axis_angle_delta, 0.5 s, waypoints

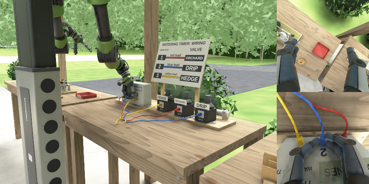R 519 72 73, 19 9 -98, -4 100 8, 13, tips 0 -16 145, 12 15 146, -12 14 147. L 511 656 386, 46 9 -88, 43 -90 12, 126, tips 0 75 145, 12 -74 147, -12 -74 147. Base. Camera -496 -1076 373, 68 71 -17, 72 -69 -1

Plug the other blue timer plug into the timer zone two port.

right position: -2.9 0.1 2.8; rotation: 0.66 -0.75 0.09 8.5; gripper: 2.6; thumb: 0.0 -0.8 0.1; index: 0.0 0.8 0.1; middle: 0.0 0.9 0.0
left position: 0.0 0.0 0.0
base: 0.0 0.0 0.0
